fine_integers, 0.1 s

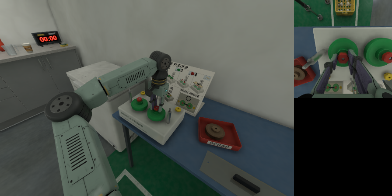R 671 -226 106, 0 0 -100, 85 53 0, 30. Base. Camera 239 -28 514, 76 -25 -59, -31 -95 0
67058,-22611,10577,15207,27483,-33,2977,0,0,0

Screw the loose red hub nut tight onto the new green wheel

67002,-22398,10586,8394,30283,57,3981,-8,-6,-3
